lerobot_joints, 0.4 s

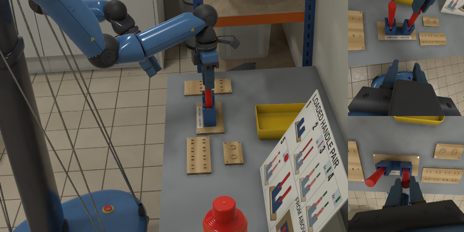R joints -25 20 81 0 -101 -168, 514 -14 160, 0 0 -100, 23 -97 0, 20. L joints -32 -29 127 0 -63 19, 340 55 179, 49 -30 -82, -27 -94 19, 36. Torso joints 785. Base. Camera 509 -1600 1075, -6 84 -54, 100 2 -8
{"right_j1.pos": -24.9, "right_j2.pos": 20.1, "right_j3.pos": 80.6, "right_j4.pos": 0.0, "right_j5.pos": -100.8, "right_j6.pos": -168.4, "right_grip.pos": 21, "left_j1.pos": -31.6, "left_j2.pos": -28.9, "left_j3.pos": 127.1, "left_j4.pos": 0.3, "left_j5.pos": -63.0, "left_j6.pos": 18.8, "left_grip.pos": 38, "t1.pos": 784.8, "forward.pos": 0.0, "left.pos": 0.0, "turn_left.pos": 0.0}

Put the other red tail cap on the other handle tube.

{"right_j1.pos": -24.9, "right_j2.pos": 20.1, "right_j3.pos": 80.2, "right_j4.pos": 0.1, "right_j5.pos": -100.4, "right_j6.pos": -138.5, "right_grip.pos": 0, "left_j1.pos": -31.5, "left_j2.pos": -28.9, "left_j3.pos": 127.1, "left_j4.pos": 0.3, "left_j5.pos": -63.0, "left_j6.pos": 18.8, "left_grip.pos": 38, "t1.pos": 784.8, "forward.pos": 0.0, "left.pos": 0.0, "turn_left.pos": 0.0}
